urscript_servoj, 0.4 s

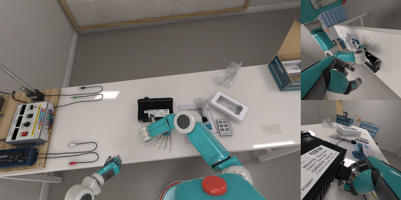R joints 99 26 -131 81 -93 102 35, 351 -241 15, 29 -52 -80, -85 -52 3, 15, tips 11 13 82, 10 47 83, 4 30 41, -7 28 37, -14 27 34. L joints 81 46 -58 100 -63 61 71, 384 35 202, 64 -55 -53, 69 72 9, 10, tips 10 -17 82, 10 -45 82, 4 -29 49, -7 -26 44, -14 -26 40. Torso joints 351. Camera 181 4 808, 36 -33 -87, -77 -64 -7
servoj([1.7192, 0.4461, -2.2838, 1.4093, -1.6308, 1.7719, 0.6025]) # right
rq_move(193) # right
set_thumb([0.011, 0.013, 0.082]) # right
set_index([0.010, 0.047, 0.083]) # right
set_middle([0.004, 0.030, 0.041]) # right
set_ring([-0.007, 0.028, 0.037]) # right
set_little([-0.014, 0.027, 0.034]) # right
servoj([1.4164, 0.7973, -1.0132, 1.7401, -1.0985, 1.0679, 1.2342]) # left
rq_move(215) # left
set_thumb([0.010, -0.017, 0.082]) # left
set_index([0.010, -0.045, 0.082]) # left
set_middle([0.004, -0.029, 0.049]) # left
set_ring([-0.007, -0.026, 0.044]) # left
set_little([-0.014, -0.026, 0.040]) # left
set_torso([0.351])

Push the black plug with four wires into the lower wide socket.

servoj([1.7117, 0.4394, -2.2837, 1.3903, -1.6329, 1.7680, 0.5930]) # right
rq_move(254) # right
set_thumb([0.012, 0.025, 0.079]) # right
set_index([0.011, 0.035, 0.080]) # right
set_ring([-0.007, 0.029, 0.037]) # right
set_middle([0.004, -0.029, 0.050]) # left
set_little([-0.014, -0.026, 0.039]) # left
